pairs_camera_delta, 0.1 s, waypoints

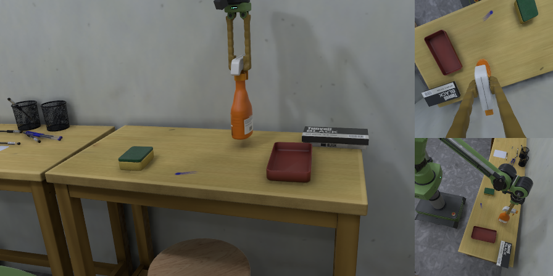R 88 -199 1023, 6 94 33, -89 -9 44, 23. Camera 1151, -7 -94 -33

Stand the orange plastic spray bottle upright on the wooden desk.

position x=+11 y=+21 z=+23 rotation rx=+0.2 ry=-0.7 rz=-0.4 grip=-23
